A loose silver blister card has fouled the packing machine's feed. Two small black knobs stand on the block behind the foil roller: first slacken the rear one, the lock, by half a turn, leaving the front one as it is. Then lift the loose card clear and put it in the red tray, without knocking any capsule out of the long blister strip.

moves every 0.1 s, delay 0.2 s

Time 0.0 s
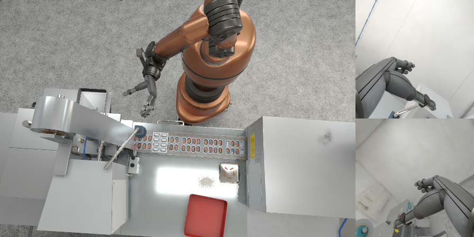C575 R437685424447502415415499553081t513490603i518589604m503590605r489590602e524640492 L465691313426505433435516574080t513510603i518411604m503411605r489410602e533640359

hold
Lm500501500
Li498500500m500516499r500509501
Li496500500m500537488r500536496
Li496500500m501548468r502554473
Li497500500m502537463r502545457
Lm502517472r502523461
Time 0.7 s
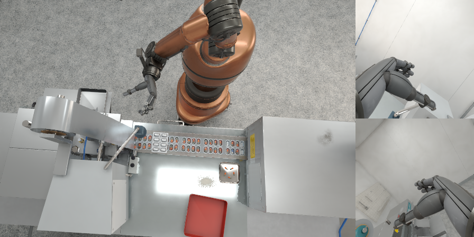C575 R437685424447502415415499553081t513490603i518589604m503590605r489590602e524640492 L465691313426505433435516574074t513510603i515411604m503437600r489432602e533640359

hold
Lm500502494r500501493
Lm500500496r500500496
R500502500 L500502500r500499497
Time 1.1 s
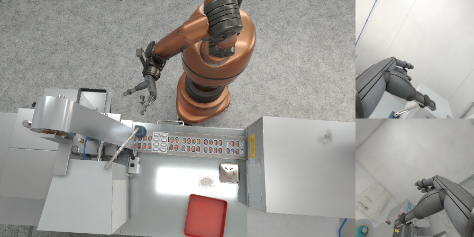C575 R437685424447502415415499553081t513490603i518589604m503590605r489590602e524640492 L465691313426505433435516574061t513510603i513411604m505463566r491467559e533640359

R500509500e500509500 L500509500e499509500
R500518500e500518500 L500518500m500500499e500518500
R500524500e499522500 L500523500e499522500
R500524500e497522500 L501524500e497521500
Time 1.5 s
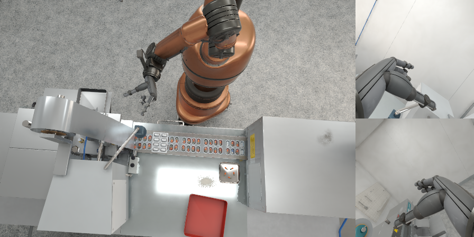C575 R437688424447502415415499553081t513490603i518589604m503590605r489590602e524642492 L465694313426505433434516574061t513511603i513411604m505463563r491466556e532641359

R501522500e498521500 L500522500e498521500
R501518500e502519500 L500517500e502520500
R500510500e505516501 L500511500e506517500
hold
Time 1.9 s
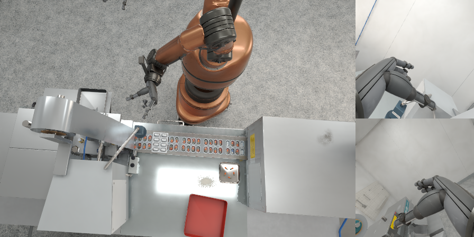C575 R437698424447502415415499553081t513490603i518589604m503590605r489590602e523652492 L464704313426505433435516574061t513511603i513411604m505463562r491466556e531651359

L501499500
hold
hold
hold
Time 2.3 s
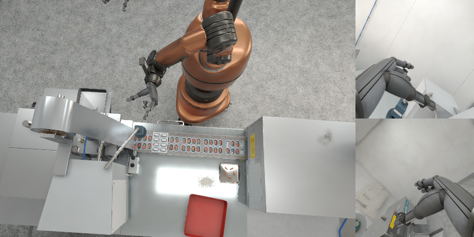C575 R437700424447502415415499553081t513490603i518589604m503590605r489590602e525656493 L465706313426505433434516574061t513511603i513411604m505463562r491466556e533655359

L510500487493508496500t500490501i500510501
R501500500 L519500475485516492500t500488501i500511501
L523503471483520490500t500487501i500515501
L521505471483521490500t500488500i500513500
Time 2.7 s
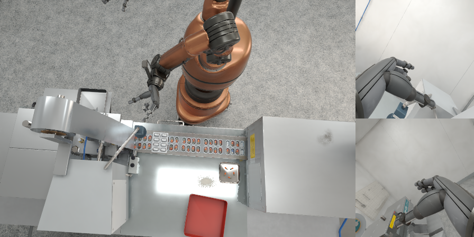C575 R437700424447502415415500553081t513490603i518589604m503590605r489590602e524656492 L467706310421503439442524578053t513506604i513417605m505463562r491466556e535655358

L519505472482521490500t500488500i500513500
L517506473482520489500t500487500i500512500
L515509474483520489500t500490500i500505500
L512512475483521489500t500498500i500504500
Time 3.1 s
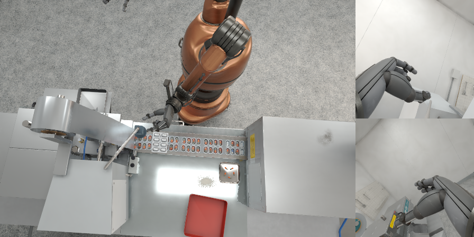C575 R437700424447502415415499553081t513490603i518589604m503590605r489590602e525656492 L475708297406504466472552581030t513491605i513433605m505463562r491466556e541656355

L509516477483521488500t500499500
L506519478483520488500t500501500
L504521480483520489500t500492499i500508499m500500499r500500499
L502523481483520489500t500497500i500501500m500500501
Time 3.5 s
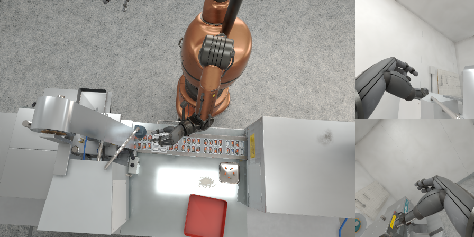C575 R437700424447502415415499553081t513490603i518589604m503590605r489590602e524656492 L480713288401514490503571570022t513485605i513438605m505463562r491466556e531662346

L498529483482519489500t500492499i500508499m500500499e490536468
L494533486482519489500t500501500i500497500m500500501e502534469
L493535486482518488500e505533472
L490537487482517488500e506532476
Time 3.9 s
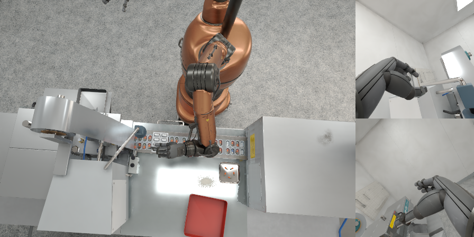C575 R437700424447502415415499553081t513490603i518589604m503590605r489590602e525656492 L480727280407534517538584539013t513480604i513443605m505463562r491466555e522678332

L487540490480516488500e506531479
L486541492479514488500i499499500e500530484
L486541493478513489500e492530489
L485541494477511489500e488527493
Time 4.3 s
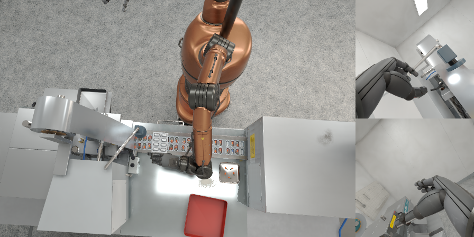C575 R437700424447502415415499553081t513490603i518589604m503590605r489590602e524656492 L476745275422556527559581502018t513482604i513439605m505463563r491466555e524693320

L485540496476509490500
L487538498475507491500
L488534500473504492500
L489532502472502494500
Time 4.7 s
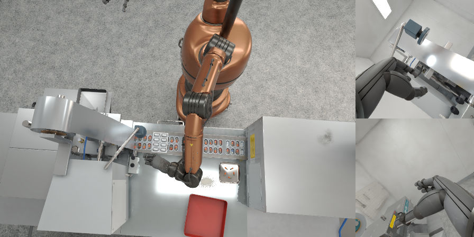C575 R437700424447502415415499553081t513490603i518589604m503590605r489590602e525656492 L470765273436575515568565465018t513482604i512439605m505463563r491466555e520705317

L490530503472500495500
L491528503472499496500
L492526503472498498500
L494524504474497499500
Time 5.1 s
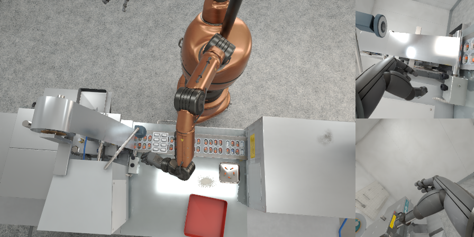C575 R437700424447502415415499553081t513490603i518589604m503590605r489590602e525656492 L466779272443580483571538441018t513482604i512439605m505463563r491466555e513704320

L496514503483498499500
hold
hold
hold
